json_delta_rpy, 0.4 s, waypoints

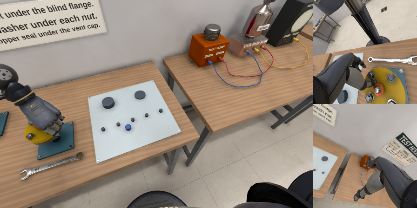R 480 -294 508, 0 0 -100, 100 0 0, 96, tips 15 -12 123, 21 106 124, 4 106 125, -13 107 122, -28 104 102. L 438 321 120, 10 10 -99, 70 70 14, 30, tips 30 -13 124, 15 -74 126, 6 -43 74, -10 -40 66, -21 -39 60. Camera 125 -14 602, 60 -10 -79, -17 -99 0

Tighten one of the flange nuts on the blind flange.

{"right": {"position": {"x": -1.2, "y": 1.4, "z": 1.0}, "rotation": {"roll": -0.1, "pitch": -0.1, "yaw": 0.0}}, "left": {"position": {"x": -1.5, "y": 1.2, "z": -0.3}, "rotation": {"roll": -0.1, "pitch": -0.1, "yaw": 0.2}, "grip": 0.31, "thumb": {"thumb_x": -7.9, "thumb_y": -0.8, "thumb_z": 0.2}, "index": {"index_x": -0.1, "index_y": 0.3, "index_z": 0.0}, "middle": {"middle_x": -0.1, "middle_y": 0.0, "middle_z": -0.3}, "ring": {"ring_x": -0.1, "ring_y": -0.8, "ring_z": -0.7}, "little": {"little_x": 0.6, "little_y": -0.1, "little_z": -0.5}}}
